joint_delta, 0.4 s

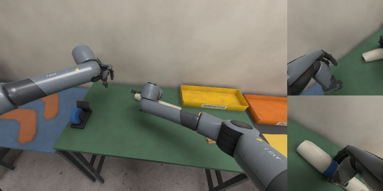R joints 57 19 -71 72 19 -77 91, 674 -2 26, 6 -3 -100, 94 -33 7, 37, tips 17 16 124, 26 69 125, 6 69 125, -14 43 57. L joints 53 71 -56 107 54 -61 53, 654 250 178, 1 -1 -100, -100 2 -1, 32, tips 17 -13 124, 27 -80 125, 6 -44 75, -13 -40 66. Torso joints 718. Base. Camera 132 8 605, 71 7 -70, 10 -100 0

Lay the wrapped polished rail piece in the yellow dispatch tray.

R507510515525507477489486t502525495i499488497m500488496r500500500 L500500500501500500500501t500500500i500500500m500500500r500500500 B500500500
